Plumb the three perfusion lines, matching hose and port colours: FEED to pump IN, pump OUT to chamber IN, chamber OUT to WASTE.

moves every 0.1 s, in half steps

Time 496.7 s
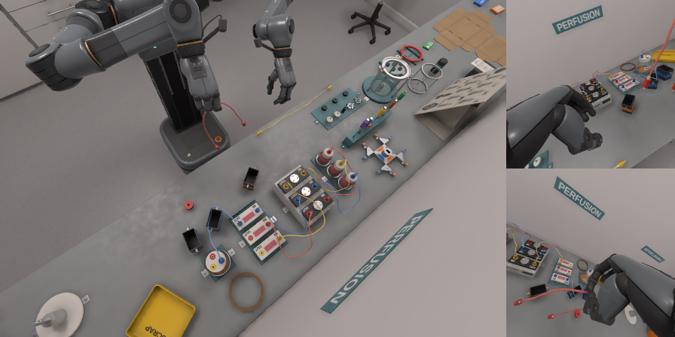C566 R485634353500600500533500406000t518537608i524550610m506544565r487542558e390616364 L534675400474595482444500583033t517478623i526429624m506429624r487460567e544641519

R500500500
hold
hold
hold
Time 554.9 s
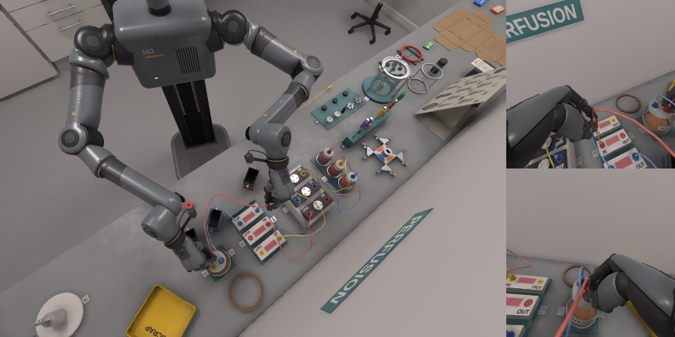C566 R483711262544589511535495406000t514542622i525560627m506547621r486542556e385664338 L529683300472593476438501579000t517457622i525438627m506467614r486457556e562658413

R498534500
hold
hold
hold
R498518500
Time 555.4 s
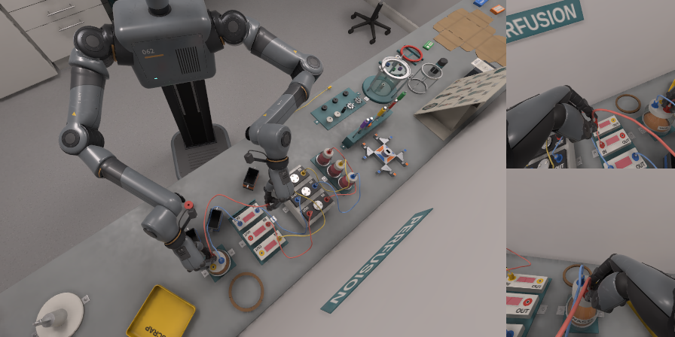C566 R483712262544589511534495406000t515542622i525561627m506547621r486542556e385665339 L528683300471593476438501579000t517457622i525438627m506467614r486457556e562658413

R498510500
R500504498
R500498498
R500496500
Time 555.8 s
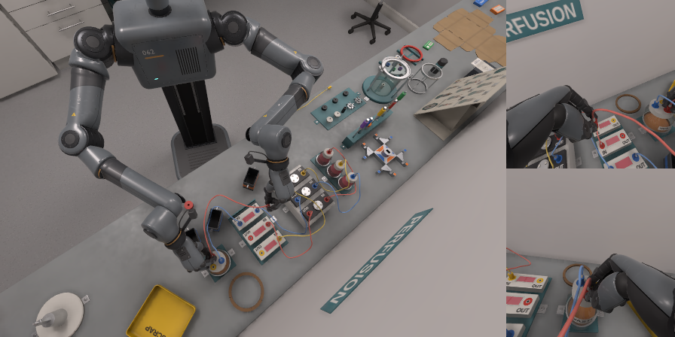C566 R483712262543590512534496406000t515542622i525561627m506547621r486542556e385664338 L529683299471593477438501579000t517457622i525438627m506467614r486457556e562658413

hold
hold
hold
hold
Rt508536479i498472488m500487492
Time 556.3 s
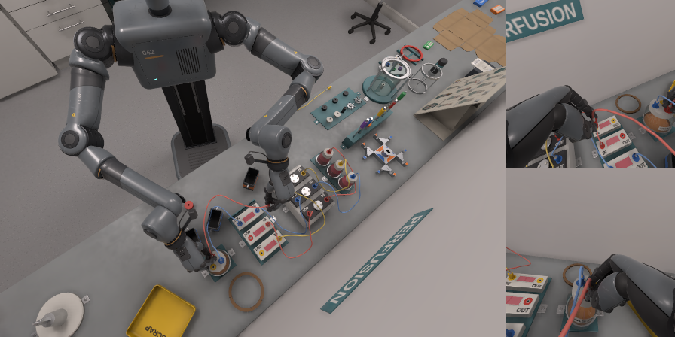C566 R483712262542590512534496406000t515542622i525561627m506547621r486542556e384664338 L529683299471593477438501579000t517457622i525438627m506467614r486457556e562658413

Rt502513495i499490497m500495498
Rt500499500i500501500m500501500
Ri500501500
Rt500499499i500502499m500502499
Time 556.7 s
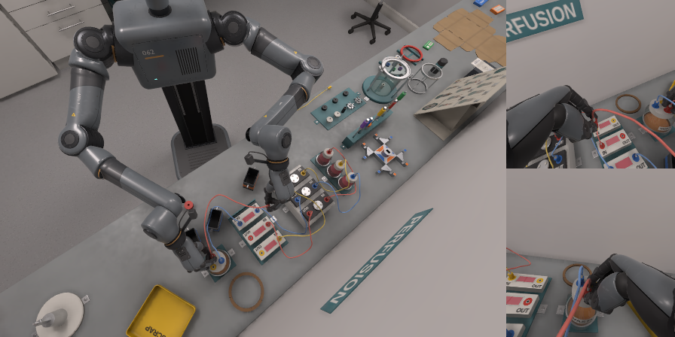C566 R483712262542590512535496406000t515539623i525563627m506548621r486542556e384664338 L529683299471593477438501579000t517457622i525438627m506467614r486457556e562658413

Rt500499499i500502499m500502500
Rt500496500i500504499m500507501r500499502
Rt500490501i501507498m500514503r500499505
Rt501485501i501509498m500520503r500499505
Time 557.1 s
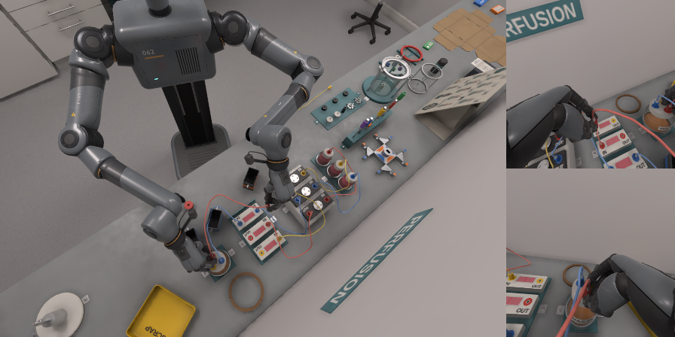C566 R483712262543590512534496406014t515533623i525568625m506557622r487541560e384664338 L529683299471593477438501579000t517457622i525438627m506467614r486457556e562658413

Ri501506499m500520503r500499506
Ri500502500m500515502r500499505
Rm500504501r500499504
Rm500499500r500500503
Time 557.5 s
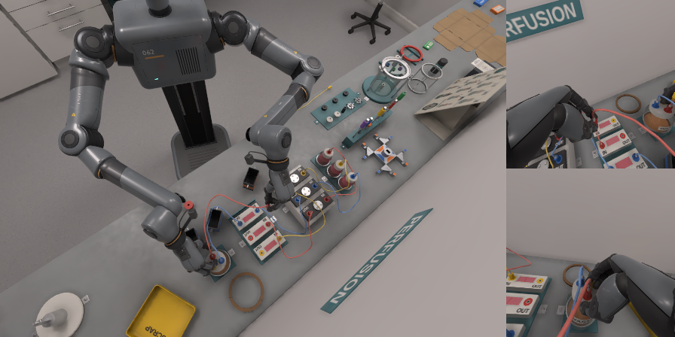C566 R483712262542590512534496406033t516523623i526572625m506574625r487540565e384664338 L529684299471593477438501579000t517457622i525438627m506467614r486457556e562658413

Rt501499501i500499500m500497500 L498500496
R498500500 L497502490500500502500
R496496498 L489504475
R490490495 L480510459500500504500
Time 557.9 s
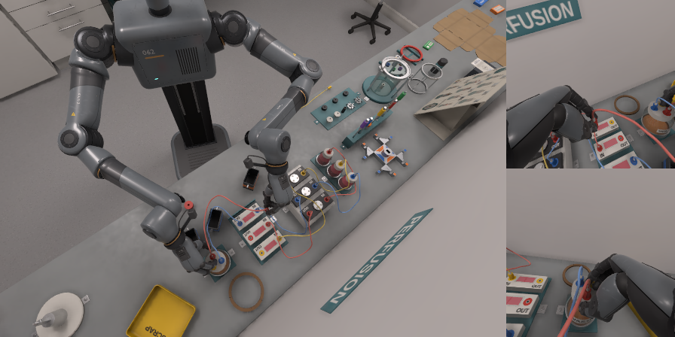C566 R482711262542590512535496406033t517522624i526571625m506571625r487540567e384664338 L527684295470593477438500579000t517457622i525438627m506467614r486457556e561658411

R482482493e484484495 L473522442498500506500
R477472491 L472536438498500506500
R471460488 L479556451498500504500e472522466
R467450486500496500500 L486574469498500504500e477526481
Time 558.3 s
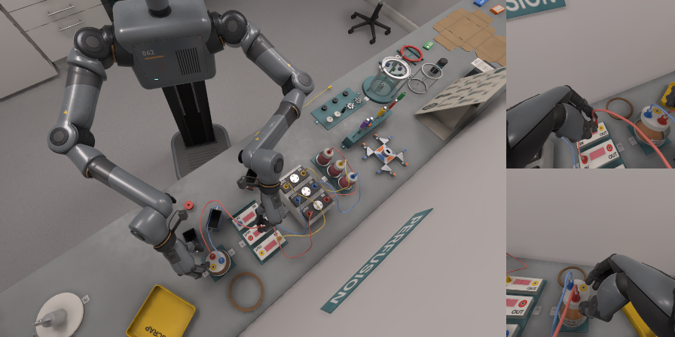C566 R476704259542590512535496406033t517522624i526571625m506571625r487540567e380660337 L522694283466591476439498579000t517457622i525438627m506467614r486457556e554663401

R473444482500490502500 L493590488e482536497
R483442479500484504500 L498602498e484542505
R495448476502478508500 L502598500e484540507
R506450472502474508500 L502590500e484536507
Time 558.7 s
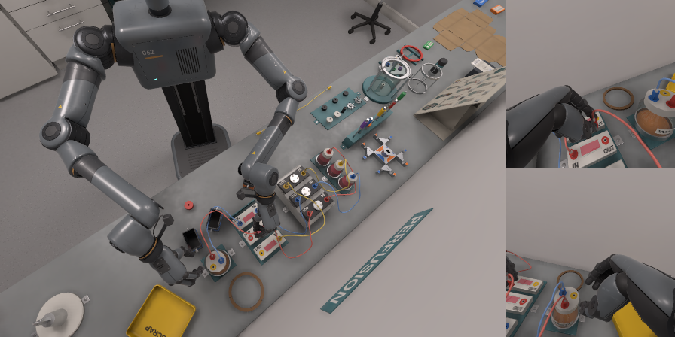C566 R473692254537591518547498412033t517522624i526571625m506571625r487540567e381652335 L521715282466591476439498579000t517457622i525438627m506467614r486457556e550671401

R510454475500472506500 L500574502e484528503
R507464480500476506500 L500556502
R505474488500482506500 L500536502
R502484494498490504500 L500520502
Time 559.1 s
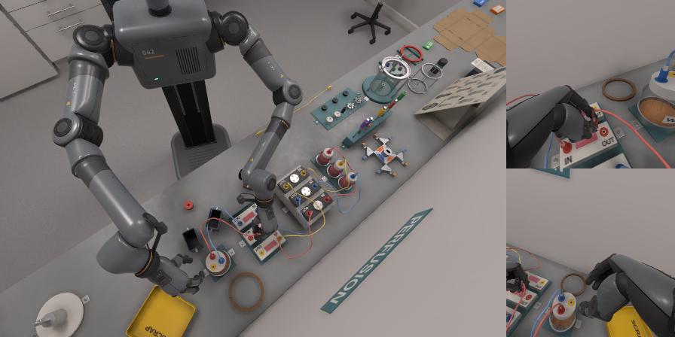C566 R475685251530592523561500421033t517522624i526571625m506571625r487540567e395645333 L521726282466591476438498579000t517457622i525438627m506467614r486457556e547676402

R502492496498496502500 L498508500
hold
hold
hold
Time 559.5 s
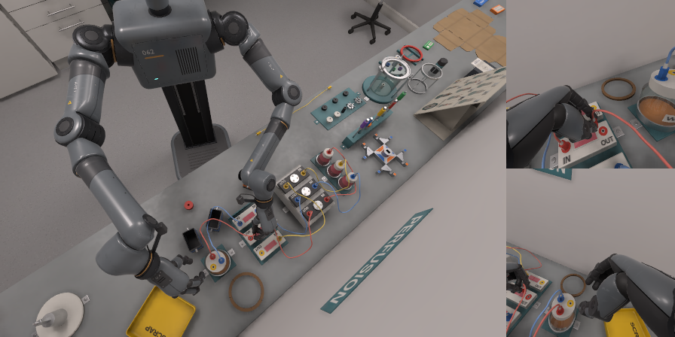C566 R475685250529593523562500421033t517522624i526571625m506571625r487540567e397644334 L521727282466591476438498579000t517457622i525438627m506467614r486457556e547676401

hold
hold
L502498500
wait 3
L494506500496500498500
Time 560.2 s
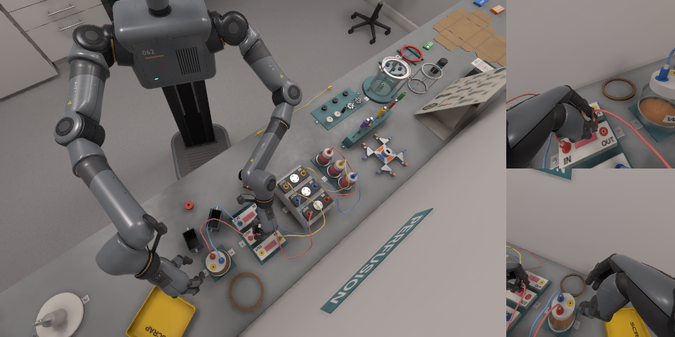C566 R475685250529593523562500421033t517522624i526571625m506571625r487540567e397644334 L521727282466591476438498579000t517457622i525438627m506467614r486457556e547676401

L488512499492500498500
L484516497490500497500
L482516495488500497500
L488514499490500497500
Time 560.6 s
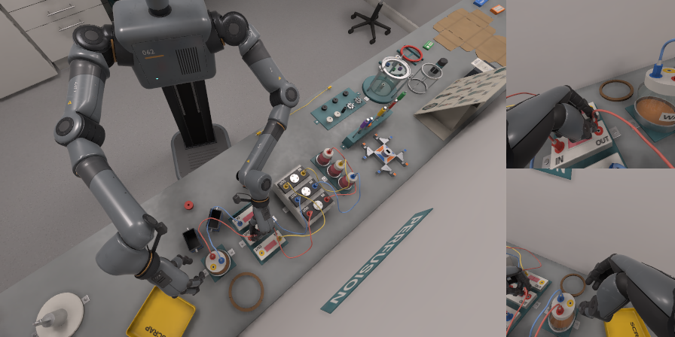C566 R475685250529593523562500421033t517522624i526571625m506571625r487540567e397644333 L518730281468590469438505579000t517457622i525438627m506467614r486457556e544680403

L494510500
L498512500
L498514502
L500516502
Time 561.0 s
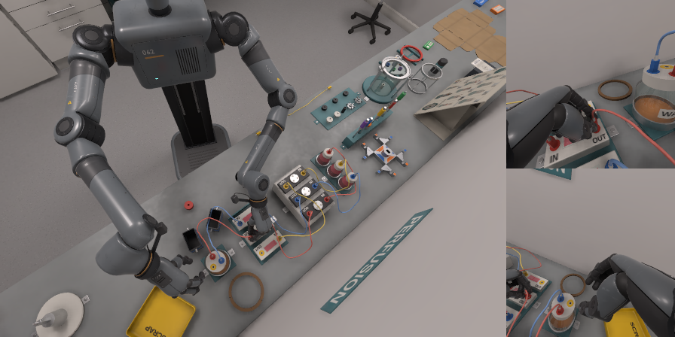C566 R475685250529593523562500421033t517522624i526571625m506571625r487540567e397644333 L518732281468589467438507578000t517457622i525438627m506467614r486457556e543682403

L500520502
L498526504
R500502498 L498530504
L500532504
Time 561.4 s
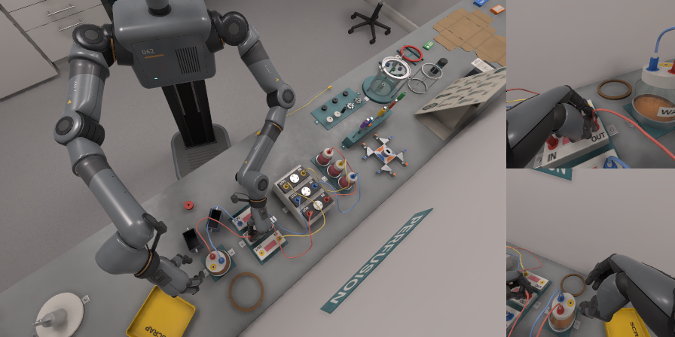C566 R475684251530593523562500421033t517522624i526571625m506571625r487540567e397644333 L517734281468588466438508578000t517456622i525437627m506467614r486457556e542683404

L502534504
L502534504t509457468i497538481
hold
hold
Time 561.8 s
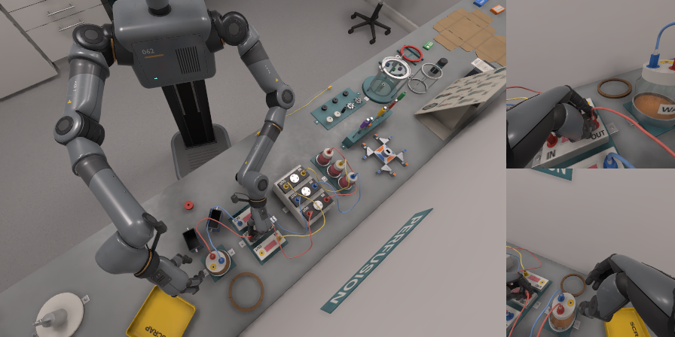C566 R475684251530593523562500421033t517522624i526571625m506571625r487540567e396644333 L517735282468588466438508578000t516453621i525435627m506466614r486457556e542684404

Lt509460471
hold
L502516500
L502510502
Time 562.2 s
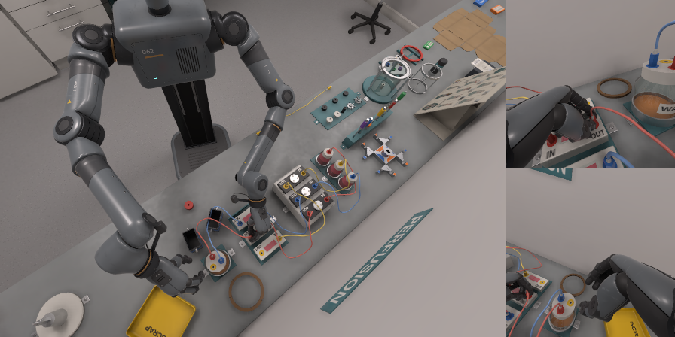C566 R475684251530593523562500421033t517522624i526571625m506571625r487540567e396644333 L517735282468589466438508578000t516453621i525435627m506466614r486457556e542684404

L502502502
L502496502e508490496
hold
hold
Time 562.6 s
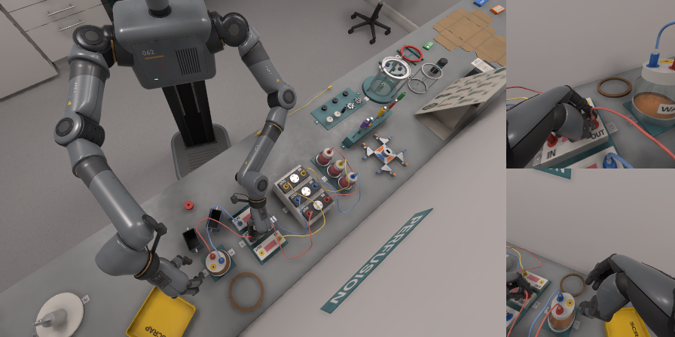C566 R475685250529593523562500421033t517522624i526571625m506571625r487540567e396644333 L517735282468589467438507578000t516453621i525435627m506466614r486457556e543683404

R502498502 L502496502
hold
R496498506 Lt504478489i498522493m500502499
R487496513500504500500 Lt500499500i500501500m500501500
R472492526498508502500 Lt500501500i500499500m500499500
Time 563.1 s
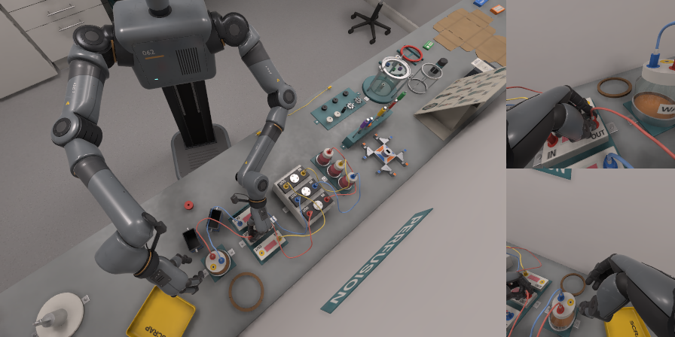C566 R474684251530593523561500420033t517522624i526571625m506571625r487540567e393645333 L517735282468589467438507578000t517454621i525434628m506466615r486457556e543683404

R455486543498512504500 Lt499501499i500499499m500498500
R440482557498516504500 L502496502t499501499i500499499m500497500
R432482568498520506500 L504492504t498502499i500499499m500496501
R429480576498522506500 L510482509t498510501i500498498m500482506r500501504
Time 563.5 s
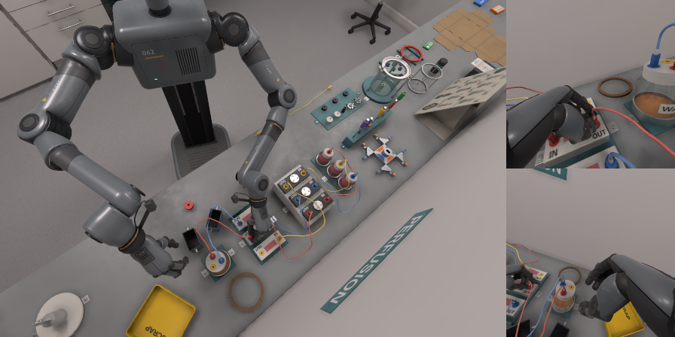C566 R462681263529594517550500414033t517522624i526571625m506571625r487540567e369645337 L518734282468589467438507578000t518455620i526430627m506465613r486457556e544682404

R429480576498520506500e399476540 L517474515t498518502i500496497m500473509r500501505
R429480574500520506500 L523462519t499522504i501495498m500470510r500501505
R432480570500520506500 L529448524i500498499m500478506r500501505
R440482561500518506500 L529434522t500509501i500501500m500488503r500501505
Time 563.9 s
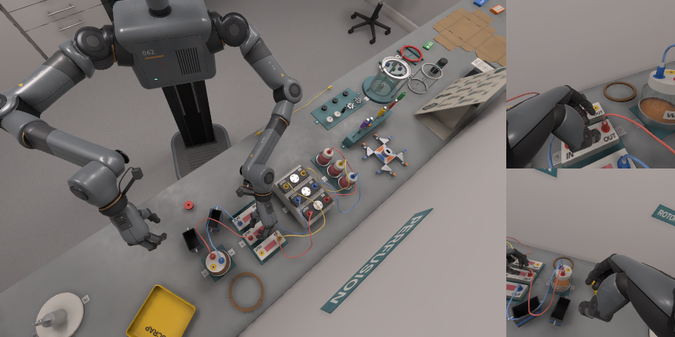C566 R446677279527596510536500407033t517522624i526571625m506571625r487540567e348640347 L523726286468589467438507578027t517474623i526426625m506435623r487459562e549679408

R453486547500514506500 L521422517r500501504e535456514
R468492530500508504500 L513412515502502498500i500502500
R485496513500504502500 L505408516504506496500r500500501
R494498504 L494408526506514494500
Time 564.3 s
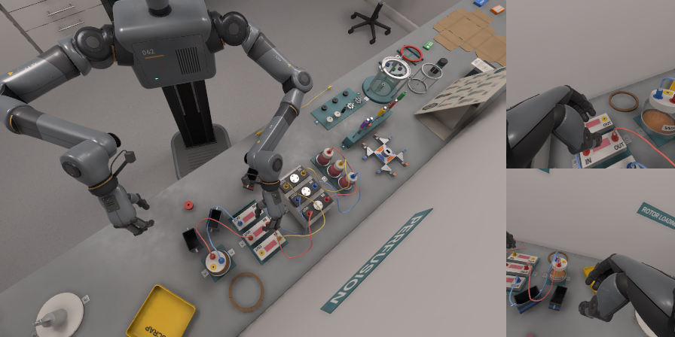C566 R439675286525597507529500404033t517522624i526571625m506571625r487540567e341637353 L526707290469590469440507580032t517477623i526428624m506429625r487460566e557669411

L490412537510520493500
L487414549513524491500
L487414557513528489500
L487422557513530489500e525430524
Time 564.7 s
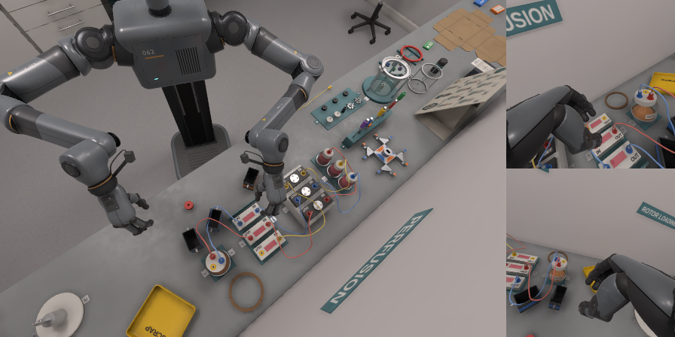C566 R439675286525597508529500404033t517522624i526571625m506571625r487540567e341636353 L523687301471594481455505589032t517478623i526429624m506429625r487460566e563656415

L487430549513526491500e517440517
L490446537510520493500e509458511
L492464526506514494500
L495480514504508498500
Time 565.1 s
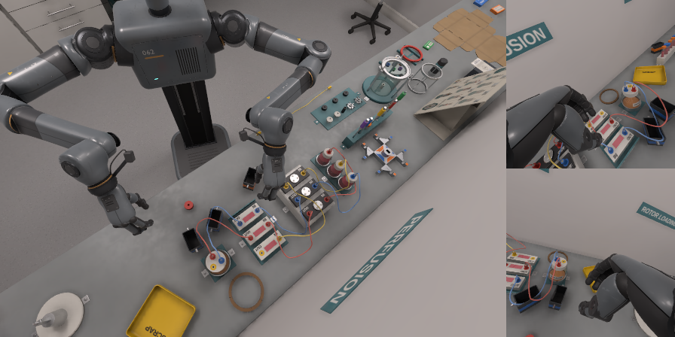C566 R438675286525597508529500404033t517522624i526571625m506571625r487540567e341637353 L521676310475597492470501595032t517478623i526429624m506429625r487460566e566646419

hold
L502498500
L502500500
hold
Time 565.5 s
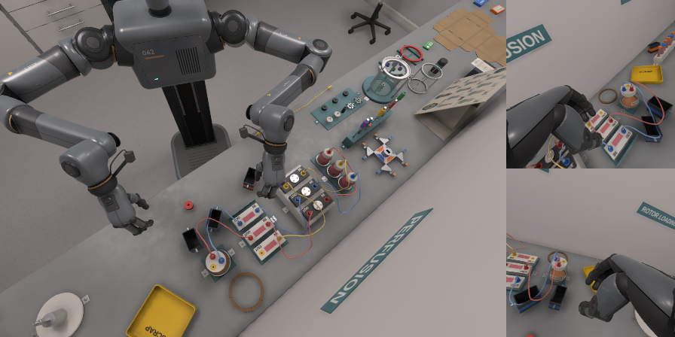C566 R439675286525597508529500404033t517522624i526571625m506571625r487540567e341637353 L521674311475597493472500596032t517478623i526429624m506429625r487460566e566645419

hold
B499500501
B493500510
B481500526
